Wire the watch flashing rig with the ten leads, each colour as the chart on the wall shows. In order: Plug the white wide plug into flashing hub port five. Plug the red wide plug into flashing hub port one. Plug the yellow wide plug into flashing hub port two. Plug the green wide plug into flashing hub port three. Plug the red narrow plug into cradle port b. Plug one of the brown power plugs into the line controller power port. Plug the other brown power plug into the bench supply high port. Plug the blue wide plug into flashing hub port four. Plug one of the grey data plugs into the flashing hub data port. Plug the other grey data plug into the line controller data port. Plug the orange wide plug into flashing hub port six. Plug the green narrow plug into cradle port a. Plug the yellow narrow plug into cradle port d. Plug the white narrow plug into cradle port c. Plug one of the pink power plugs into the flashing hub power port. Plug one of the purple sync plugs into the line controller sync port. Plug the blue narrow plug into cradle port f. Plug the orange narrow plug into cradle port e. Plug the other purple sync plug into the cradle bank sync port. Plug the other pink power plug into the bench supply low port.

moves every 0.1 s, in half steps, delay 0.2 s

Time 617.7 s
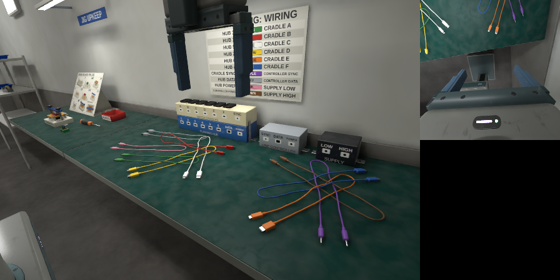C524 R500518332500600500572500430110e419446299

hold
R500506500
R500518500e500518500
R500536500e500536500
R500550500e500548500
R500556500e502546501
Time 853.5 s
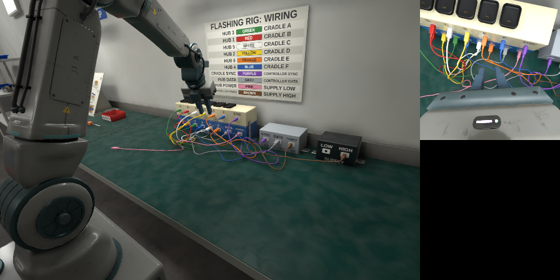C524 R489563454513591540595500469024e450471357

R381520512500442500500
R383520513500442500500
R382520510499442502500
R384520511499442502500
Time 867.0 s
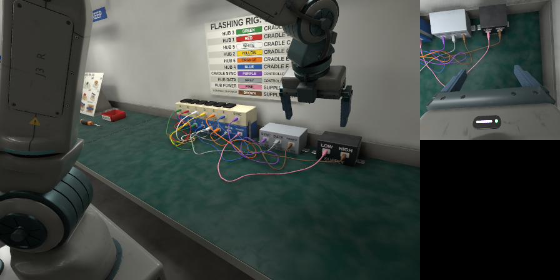C524 R558548373527591532577500436110e464469327

hold
hold
hold
hold
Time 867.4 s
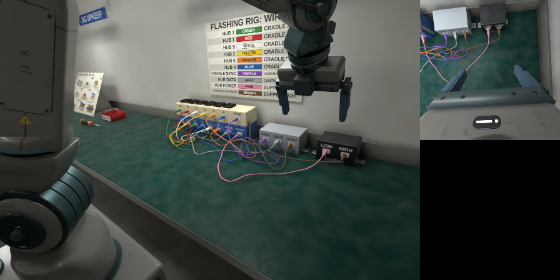C524 R556545369526591532577500436110e459467326

hold
hold
hold
hold
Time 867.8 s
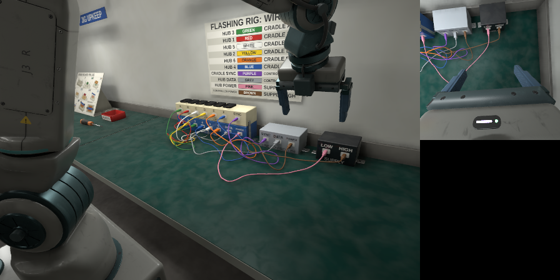C524 R556545370526591532577500436110e459467326

hold
hold
hold
hold
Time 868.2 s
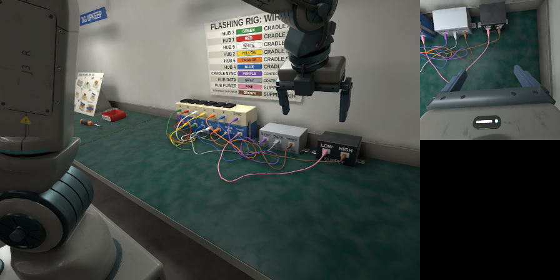C524 R556545370526591532577500436110e459467326

done
